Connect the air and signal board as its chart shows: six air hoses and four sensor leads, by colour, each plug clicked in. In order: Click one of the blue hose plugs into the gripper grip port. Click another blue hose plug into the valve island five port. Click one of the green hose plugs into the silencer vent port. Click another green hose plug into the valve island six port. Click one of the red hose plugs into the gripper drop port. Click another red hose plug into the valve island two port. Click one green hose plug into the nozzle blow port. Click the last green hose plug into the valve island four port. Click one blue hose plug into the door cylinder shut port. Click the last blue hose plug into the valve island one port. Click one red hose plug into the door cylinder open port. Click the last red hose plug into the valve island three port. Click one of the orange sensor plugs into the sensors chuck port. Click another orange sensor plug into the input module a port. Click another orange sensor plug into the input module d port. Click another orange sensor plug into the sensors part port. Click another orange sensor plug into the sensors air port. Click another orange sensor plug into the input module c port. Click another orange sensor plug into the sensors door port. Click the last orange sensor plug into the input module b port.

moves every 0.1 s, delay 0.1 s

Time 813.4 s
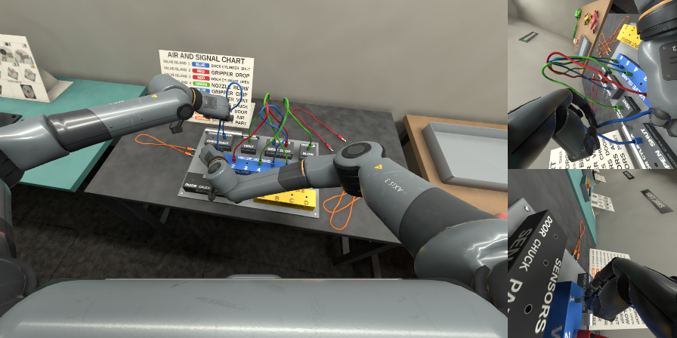C557 R465657366525577559420481558004t514538622i524553624m506562626r487551622e552586307 L470624386500584555400500500000t518463608i524449610m506455564r486458556e391563295 E500557

R501502505
R502502504
R502503505
R502503506t509535483m500483493r500494497
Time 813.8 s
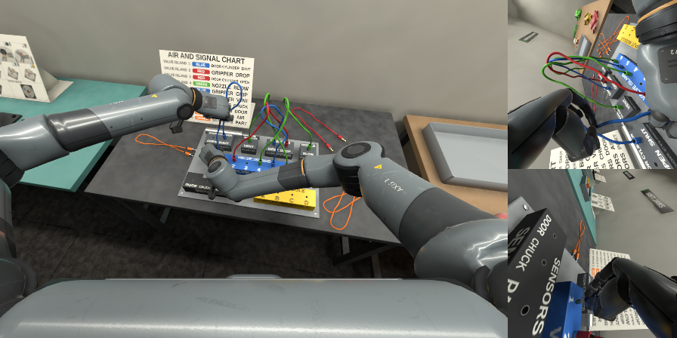C557 R465657367525577559420482558003t513537622i524552624m506562626r487551621e552586307 L470624386500584555400500500000t518463608i524449610m506455564r486458556e392563295 E500557

R502503503
R502504501
R502505501
R502506501
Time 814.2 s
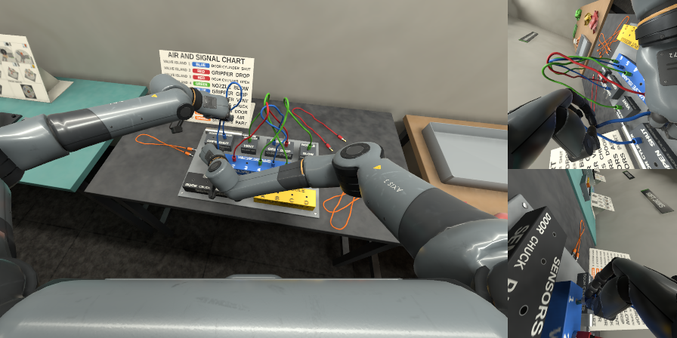C557 R465658367525576559420481558002t513538622i524552624m506563627r487548620e552586307 L470624386500584555400500500000t518463608i524449610m506455564r486458556e392563296 E500557

R502506501
Rt509535482i498479490m500481492r500498499
hold
hold
